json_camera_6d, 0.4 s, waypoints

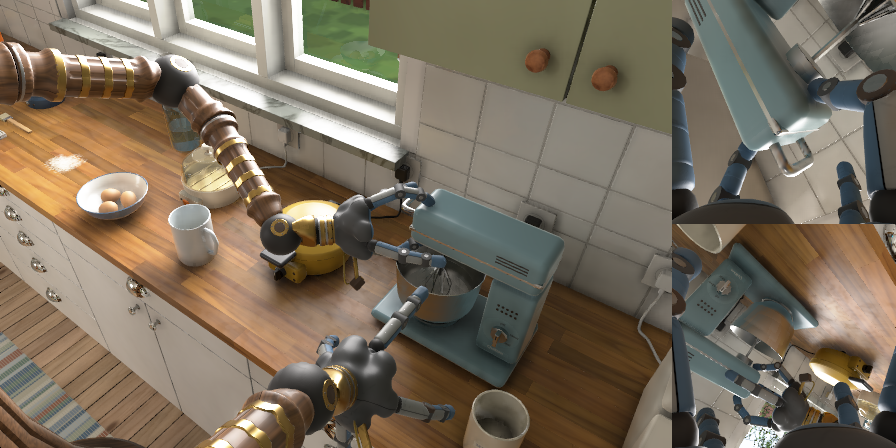R 81 245 884, 43 15 89, -80 -39 45, 195, tips 0 -110 179, 146 0 158, 0 110 179, -146 0 158. L 173 -5 1079, 99 -9 6, 3 77 64, 76, tips 0 46 179, 116 0 177, 2 -50 179, -116 0 177. Camera 1850, 0 -76 -65
{"right": {"position": [0.081, 0.245, 0.884], "rotation": [-0.419, 0.907, 0.048, -0.799, -0.393, 0.454], "gripper": 0.195, "thumb": [0.000, -0.110, 0.179], "index": [0.146, 0.000, 0.158], "middle": [0.000, 0.110, 0.179], "ring": [-0.146, 0.000, 0.158]}, "left": {"position": [0.173, -0.005, 1.079], "rotation": [0.104, 0.635, -0.766, 0.033, 0.767, 0.641], "gripper": 0.076, "thumb": [0.000, 0.046, 0.179], "index": [0.116, 0.000, 0.177], "middle": [0.002, -0.050, 0.179], "ring": [-0.116, 0.000, 0.177]}}

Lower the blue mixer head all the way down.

{"right": {"position": [0.083, 0.246, 0.887], "rotation": [-0.419, 0.907, 0.048, -0.799, -0.393, 0.454], "gripper": 0.195, "thumb": [0.000, -0.110, 0.179], "index": [0.146, 0.001, 0.158], "middle": [0.000, 0.109, 0.179], "ring": [-0.146, 0.000, 0.158]}, "left": {"position": [0.173, -0.002, 1.081], "rotation": [0.104, 0.628, -0.772, 0.029, 0.774, 0.633], "gripper": 0.063, "thumb": [0.000, 0.045, 0.179], "index": [0.116, 0.000, 0.178], "middle": [0.002, -0.046, 0.178], "ring": [-0.115, 0.000, 0.177]}}
